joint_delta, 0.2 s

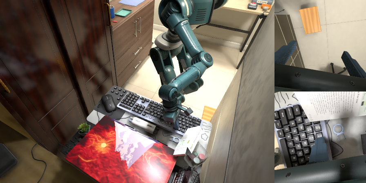R joints 60 6 85 84 -40 -100 75, 412 -554 46, 32 12 -94, 34 -94 0, 0. L joints -43 136 29 109 116 -60 40, 432 280 189, 0 0 -100, 0 100 0, 110. Torso joints 358. Base. Camera 615 -993 753, -51 46 -72, 67 74 0

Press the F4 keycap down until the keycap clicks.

R490505511475505518506500 L497505503497502499501500 B500500500
